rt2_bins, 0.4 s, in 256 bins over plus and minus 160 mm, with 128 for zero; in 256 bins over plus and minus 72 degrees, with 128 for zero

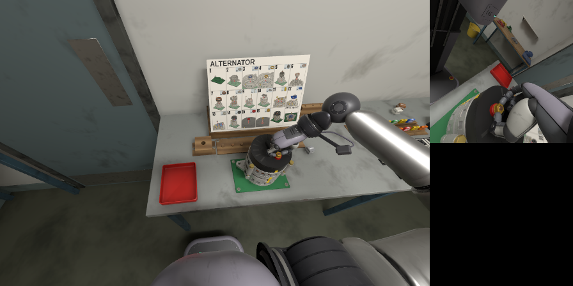R 357 -231 194, 0 -2 -100, 1 100 -2, 8, tips 12 24 90, 15 52 92, 5 36 56, -9 34 50. Base. Head -6 54. Camera 122 -11 617, 58 -5 -81, -10 -100 0

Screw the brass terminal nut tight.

0 128 129 129 128 129 185 220 128 127 128 127 131 128 128 128 130 128 128 130 128 128 128 128 128
